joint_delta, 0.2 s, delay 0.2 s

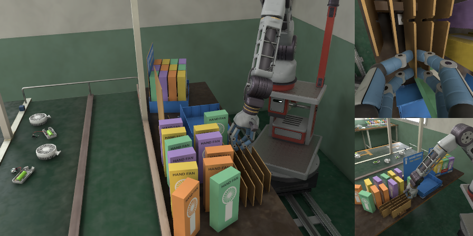R joints -7 40 105 -30 29 83, 886 10 81, 18 -22 -96, 61 -74 29, 0, tips 18 -7 146, 18 7 146, -18 7 146, -18 -7 146. Torso joints 381. Base. Camera 1988 414 834, -75 -46 -47, -50 86 -4

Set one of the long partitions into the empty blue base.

R499444500534550458500t500512494i500482491m500482491r500518491 B500500500
